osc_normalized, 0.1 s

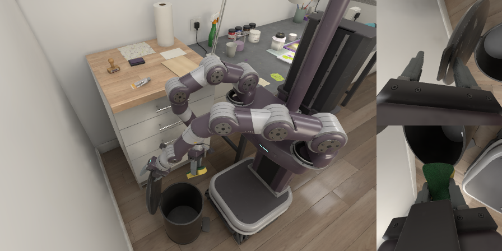R 328 -141 518, 32 44 -84, -77 -39 -50, 39. L 559 -186 605, 47 -34 -81, -66 48 -58, 62. Camera 651 356 1455, -35 -61 -71, -86 51 -1

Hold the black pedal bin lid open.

[0.087, 0.030, -0.085, 0.000, 0.000, 0.000, 0.22, -0.001, 0.000, -0.003, -0.003, -0.006, -0.001, -0.26]
